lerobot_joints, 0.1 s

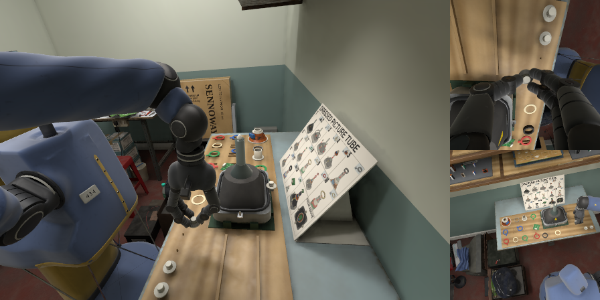R joints 146 34 -123 117 -74 46 -19, 600 -180 111, -11 0 -99, -99 -6 11, 9, tips 0 -15 175, 15 18 178, -15 16 178. Torso joints 330. Base. Camera 778 -560 522, -18 86 -48, 98 16 -8
{"j1.pos": 146.0, "j2.pos": 33.7, "j3.pos": -123.2, "j4.pos": 116.8, "j5.pos": -74.2, "j6.pos": 46.3, "j7.pos": -18.9, "grip.pos": 6, "thumb_x.pos": 0.0, "thumb_y.pos": -14.7, "thumb_z.pos": 175.2, "index_x.pos": 15.2, "index_y.pos": 17.5, "index_z.pos": 178.3, "middle_x.pos": -15.2, "middle_y.pos": 15.6, "middle_z.pos": 177.8, "t1.pos": 330.2, "forward.pos": 0.0, "left.pos": 0.0, "turn_left.pos": 0.0}

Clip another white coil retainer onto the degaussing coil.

{"j1.pos": 145.1, "j2.pos": 28.2, "j3.pos": -124.3, "j4.pos": 108.7, "j5.pos": -74.5, "j6.pos": 48.7, "j7.pos": -22.2, "grip.pos": 0, "thumb_x.pos": 0.0, "thumb_y.pos": -8.2, "thumb_z.pos": 172.4, "index_x.pos": 15.2, "index_y.pos": 9.7, "index_z.pos": 175.8, "middle_x.pos": -15.2, "middle_y.pos": 9.7, "middle_z.pos": 175.6, "t1.pos": 329.6, "forward.pos": -0.2, "left.pos": -0.1, "turn_left.pos": 0.0}
